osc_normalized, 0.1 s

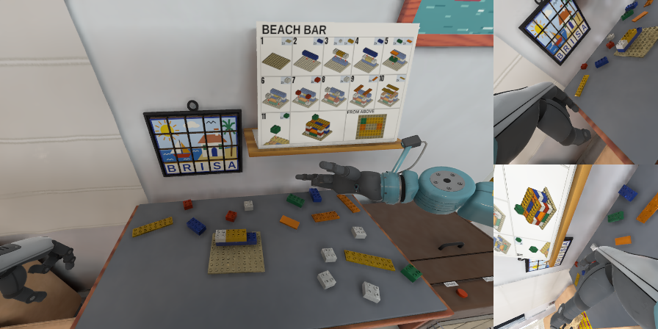R 445 -257 303, 32 92 23, 65 -4 -76, 72, tips 15 -12 123, 16 105 124, 6 43 75. L 440 301 153, 1 0 -100, -91 41 0, 26, tips 15 -18 125, 15 -75 126, 6 -44 74. Base. Head -16 34. Camera 166 -24 548, 80 -23 -56, -28 -96 0

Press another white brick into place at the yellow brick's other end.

[0.065, -0.119, 0.039, 0.224, 0.134, -0.153, -0.49, 0.000, 0.000, 0.000, 0.000, 0.000, 0.000, 0.000, 0.000, 0.000, 0.000, 0.000, 0.000, 0.000, 0.000, 0.000, 0.46, 0.000, 0.000, 0.000, 0.000, 0.000, 0.000, 0.000, 0.000, 0.000, 0.000, 0.000, 0.000, 0.000, 0.000]
